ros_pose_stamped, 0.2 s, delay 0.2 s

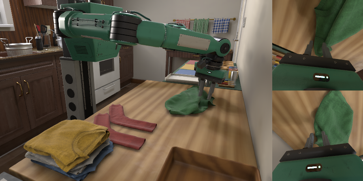R 710 -130 75, -13 0 -99, -96 25 12, 29. L 676 122 54, 0 0 -100, -91 -41 0, 33. Base. Camera 778 -946 352, -42 85 -32, 90 44 -1
right_pose: {position: {x: 0.7097, y: -0.1302, z: 0.0752}, orientation: {x: 0.612, y: -0.788, z: -0.040, w: 0.049}}
right_gripper: {position: 0.0288}
left_pose: {position: {x: 0.6757, y: 0.1222, z: 0.0542}, orientation: {x: -0.838, y: 0.545, z: 0.002, w: 0.000}}
left_gripper: {position: 0.0335}
base: {forward: 0.0000, left: 0.0000, turn_left: 0.000}

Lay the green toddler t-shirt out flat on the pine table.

right_pose: {position: {x: 0.7088, y: -0.1295, z: 0.0629}, orientation: {x: 0.592, y: -0.803, z: -0.043, w: 0.053}}
base: {forward: 0.0000, left: -0.0001, turn_left: 0.000}
